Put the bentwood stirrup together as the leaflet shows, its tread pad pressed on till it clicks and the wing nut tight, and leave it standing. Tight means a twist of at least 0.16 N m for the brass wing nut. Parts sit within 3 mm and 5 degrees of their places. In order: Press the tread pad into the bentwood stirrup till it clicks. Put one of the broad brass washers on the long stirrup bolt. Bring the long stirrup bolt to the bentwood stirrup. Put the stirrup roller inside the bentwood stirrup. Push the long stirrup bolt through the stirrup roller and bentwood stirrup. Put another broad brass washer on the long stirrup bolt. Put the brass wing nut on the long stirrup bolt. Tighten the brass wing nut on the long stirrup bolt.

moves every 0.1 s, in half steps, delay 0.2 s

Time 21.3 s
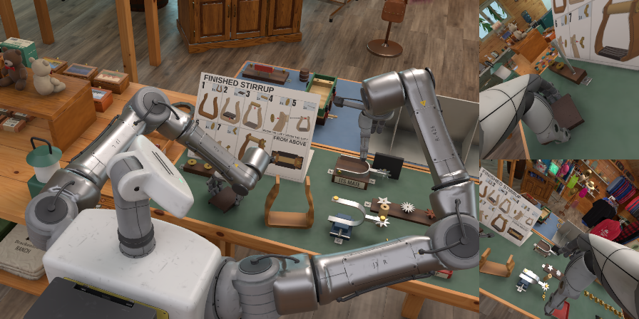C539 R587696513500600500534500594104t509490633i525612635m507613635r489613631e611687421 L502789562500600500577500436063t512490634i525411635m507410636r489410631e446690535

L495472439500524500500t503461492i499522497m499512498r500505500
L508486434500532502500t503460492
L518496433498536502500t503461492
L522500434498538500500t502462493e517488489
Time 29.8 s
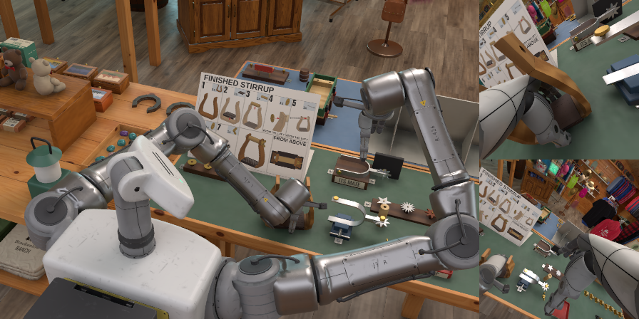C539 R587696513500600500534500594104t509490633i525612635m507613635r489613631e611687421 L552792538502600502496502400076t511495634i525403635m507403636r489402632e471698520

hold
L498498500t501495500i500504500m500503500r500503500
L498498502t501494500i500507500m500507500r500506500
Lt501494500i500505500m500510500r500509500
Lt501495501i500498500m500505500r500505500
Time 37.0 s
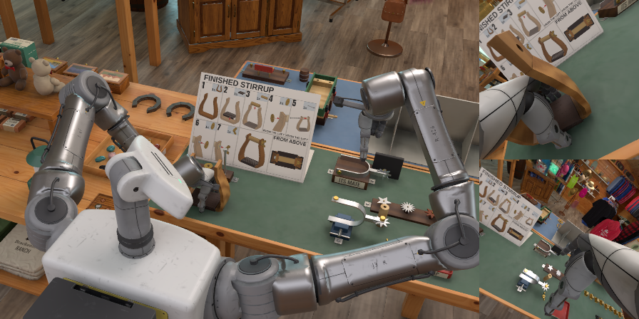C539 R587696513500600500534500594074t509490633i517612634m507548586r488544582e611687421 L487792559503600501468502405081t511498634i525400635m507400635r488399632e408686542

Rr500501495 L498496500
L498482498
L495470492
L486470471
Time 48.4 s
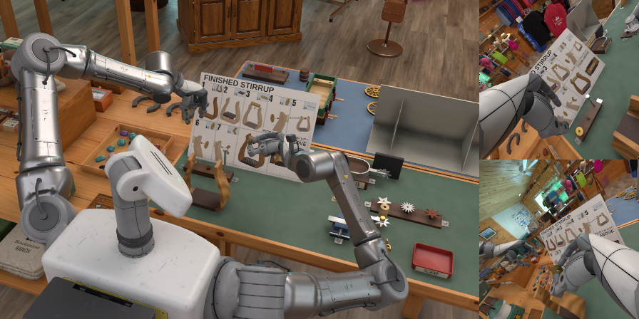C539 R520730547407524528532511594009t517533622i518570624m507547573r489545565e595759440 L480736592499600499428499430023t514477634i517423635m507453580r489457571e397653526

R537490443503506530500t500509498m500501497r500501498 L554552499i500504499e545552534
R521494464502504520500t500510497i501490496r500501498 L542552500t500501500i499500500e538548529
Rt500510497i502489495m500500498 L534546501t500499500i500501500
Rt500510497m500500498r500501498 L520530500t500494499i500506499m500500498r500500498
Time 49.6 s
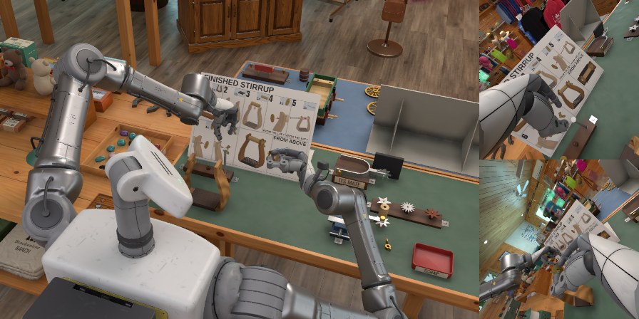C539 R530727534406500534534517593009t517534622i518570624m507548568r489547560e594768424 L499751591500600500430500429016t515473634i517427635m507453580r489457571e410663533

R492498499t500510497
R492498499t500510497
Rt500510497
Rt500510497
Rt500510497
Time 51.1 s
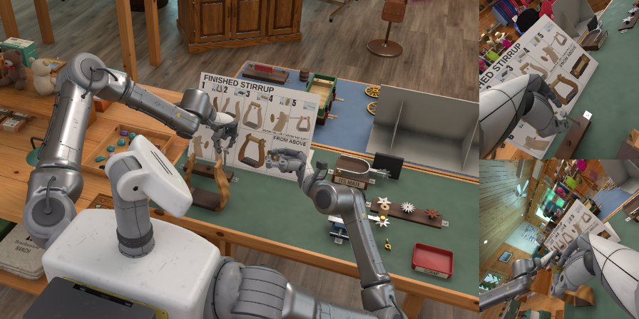C539 R529727534406500534534517593009t517534622i518570624m507548568r489547560e594768424 L499765590500600500427500432017t515473634i517427635m507453580r489457571e409672537

Rt499510497 Lt500499500
Rt499510497i502488495 Lt501496500i500503500
Rt499510498
Rt499510498 Lt501496500i500503500
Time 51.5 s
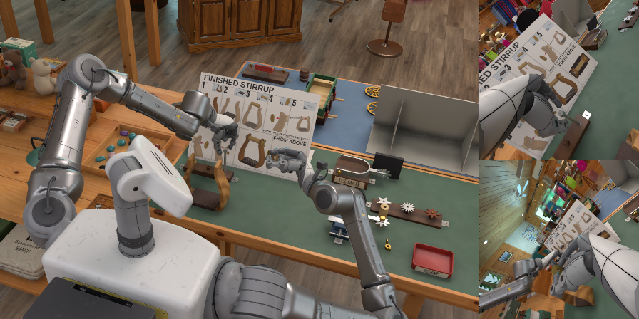C539 R530727534406500534534517593009t517534622i518570624m507548568r489547560e594768424 L499765590500600500427500432016t515472634i517427635m507453580r489457571e409672537

Rt499510497 Lt501497500i500504500
Rt499510497i502489495
Rt499510496 Lt501497500i500504500
Rt499510497 Li500504500
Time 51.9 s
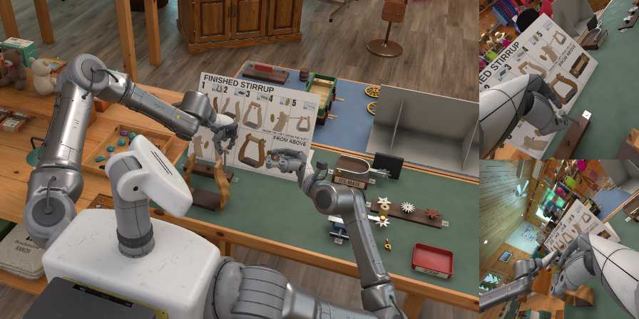C539 R530727534406500534534517593009t517533623i518569624m507548568r489547560e594768424 L499765590500600500427500432009t516467634i517431635m507453580r489457571e409672537

Rt499510497 Lt500497500i500504500
Rt499510497 Lt500497500i500504500
Rt499510497 Li500504500
Rt499510497 Lt500497500i500505500
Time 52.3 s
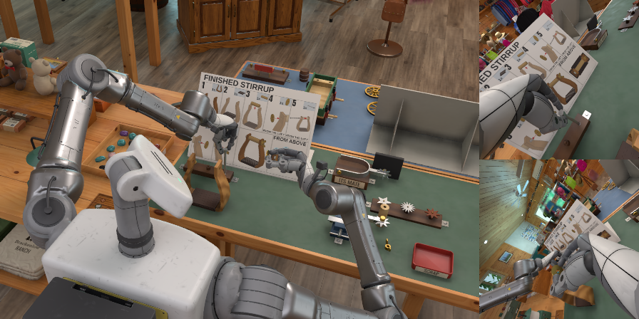C539 R529727534406500534534517593009t517533623i518569624m507548568r489547560e594768424 L499765590500600500427500432004t516464634i517436635m507453580r489457571e409672537

Rt499510497 Lt501486496i502514495m500500499r500500499
Rt499510497 Lt503469486i506530484m500500497r500500497
Rt499510497 Lt506456474i509541472m500500496r500500497
Rt499510497 Lt506457475r500500497
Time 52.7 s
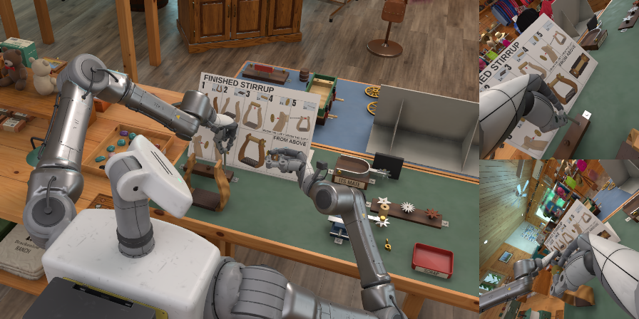C539 R529727534406500534534517593009t517533623i518569624m507548568r489547560e594768424 L499765590500600500427500432001t516463634i517439635m507453580r489457571e409672537

Rt499510497 Lt506456475i509541473m500500497r500500497
Rt499510497 Lt505458476m500500497r500500497
Rt499510497 Lt505459477i509544472m500500497r500500497
Rt499510497 L496498498t505459477m500500497r500499497
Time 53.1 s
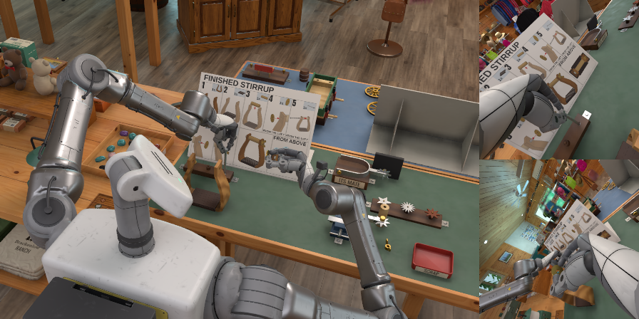C539 R530727534406500534534517593009t517533623i518569624m507548568r489547560e594768424 L499765590500600500427500432000t517460633i518438635m507453575r489457567e409672537

Rt499510497 Lt505459477m500500497r500499497
Rt499510497 L494498498t505459477m500500497r500499497
Rt499510497 L492500497t505459477m500500497
Rt499510497 Lt505459477m500499497r500499498
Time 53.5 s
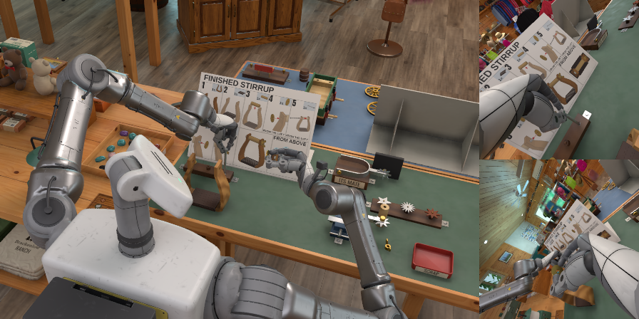C539 R530727534406500534534517593009t517533623i518569624m507548568r489547560e594768424 L499765590500600500427500432000t517460633i518438635m507453572r489456563e409672537

Rt499510497 L496498498t505460477
Rt499510497 Lt505460477r500498499
Rt499510497 Lt505459477
Rt499510497 L496494498t505459477
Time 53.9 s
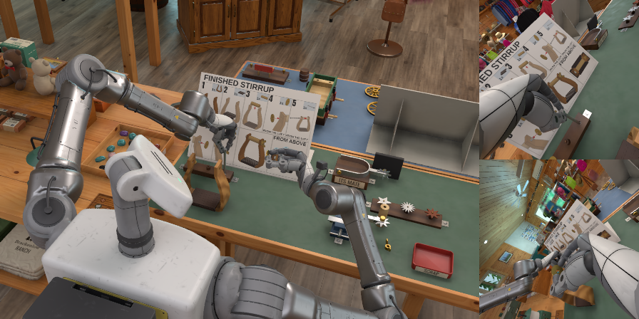C539 R530727534406500534534517593009t517533623i518569624m507548568r489547560e594768424 L498765590500600500427500432000t517460633i518438635m507452568r489454560e409672537

Rt499510497 L496478498t505460477
Rt499510496 L496460496t505460477
Rt499510496 L497446494t505460477e509460483
Rt499510497 L493436493t505459477e506454478
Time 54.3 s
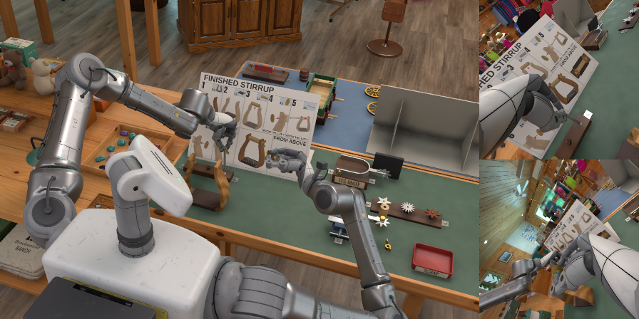C539 R529727535406500534534517593009t517533623i518569624m507548568r489547560e594768424 L498761591500600500427500432000t517460633i518438635m507452568r489453560e408669536

Rt499510497 L485416491t505460477e494446473
Rt499510497 L477402488t505460477e480444470
Rt499510497 L469398485492494497500t505460477e470452471
Rt499510497 L465410483484488495500t505460477
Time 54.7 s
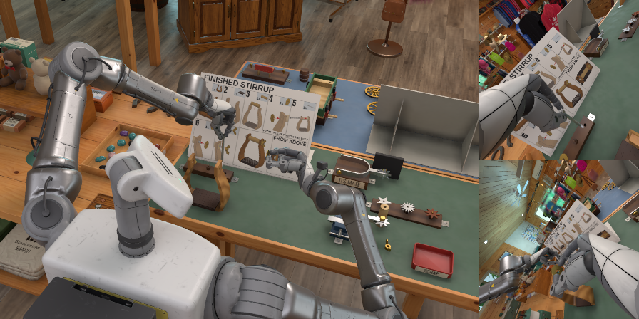C539 R530727534406500534534517593009t517533623i518569624m507548568r489547560e594768424 L496745589501600500427500431000t517460633i518438635m507452568r489453560e406658531

Rt499510497 L463438483477482492500t505460477
Rt499510497 L465466485471478490500t505460477
Rt499510497 L465486487469476489500t505460477
Rt499510497 L467492487469476489500t505460477i510544471
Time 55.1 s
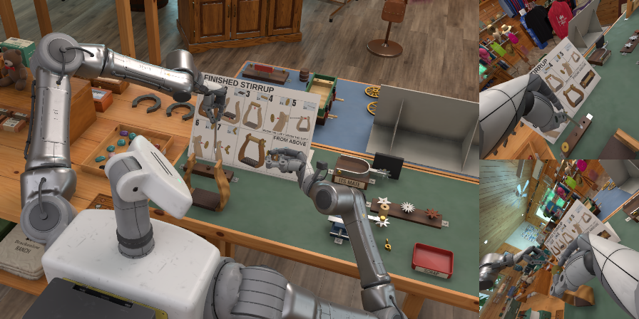C539 R529726534406500534534517593009t517533623i518569624m507548568r489547560e594768424 L490732586507599486435494424000t517459633i518438635m507452568r489453560e397654527

Rt499510497 L467494487471476490500t505460477
Rt499510497 L467492485471476490500t505460477
Rt499510497 L467494485471478488500t505460477
Rt499510497 L467496485471478488500t505460477
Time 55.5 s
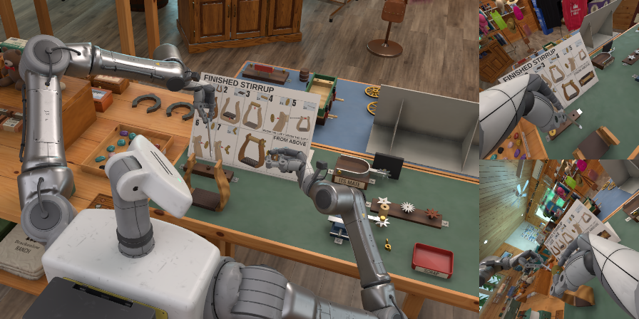C539 R529727534406500534534517593009t517533623i518569624m507548568r489547560e594768424 L484730583519593468449482416000t517459633i517438635m507452568r489453560e390656527

Rt499510497 L467496487469476489500t505460477e474512500
Rt499510497 L467494485469476489500t505460477e474510498
Rt499510497 L467496485471478490500t505460477
Rt499510497 L467496485471478488500t505460477
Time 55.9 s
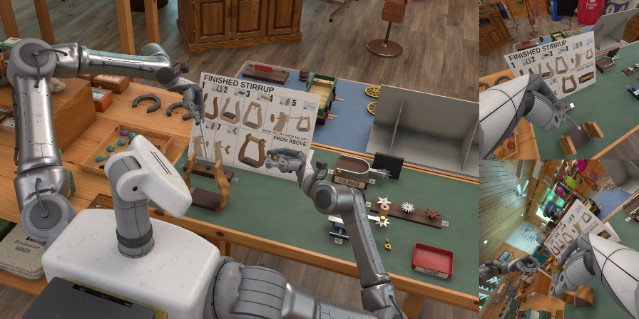C539 R529727535406500534534517593009t517533623i518569624m507548568r489547560e594768424 L478729579533582453461467414000t517459633i517437635m507452568r489453560e383658526

Rt499510497 L467496483471476488500t505460478
Rt499510497 L467496483471476488500t505460478
Rt499510497 L467496483471478490500t504460478
Rt499510497 L469496483471478490500t504460478
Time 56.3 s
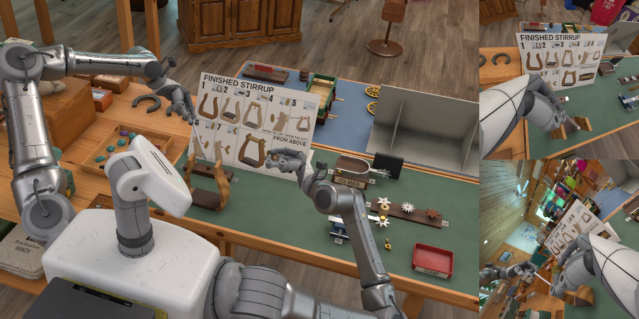C539 R529727535406500534534517593009t517533623i518569624m507548568r489547560e594768424 L472728576549568445472453417000t517459633i517437635m507452568r489453560e374660525

Rt499510497 L469498483471478490500t504461478i510545471
R492498499t499510497 L467498481471478488500t504461478
R471496506t499510497 L467496481469478487500t504461478
R449496514t499510497 L467496481469476487500t504461478e461526491
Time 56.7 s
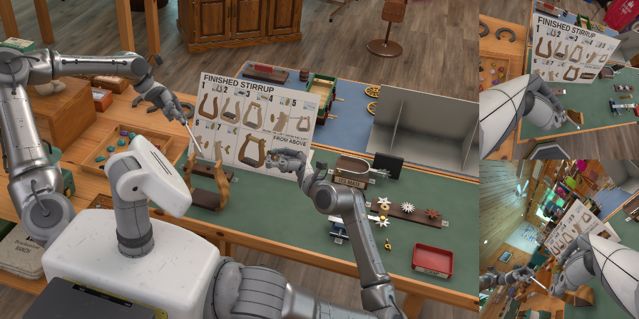C539 R529727535406500534534517593009t517533623i518569624m507548568r489547560e594768425 L466727573563551442480438424000t517459633i517437635m507452568r489453560e366663522

R430494518t499510497 L467496483471476488500t504461478e459530491
R422496520t499510497 L467498483471478488500t504461478e455534488
R418494521t499510497 L470496479471478488500t504461478e457534486
R420494521t499510497 L470498479471478490500t504461478e455534482
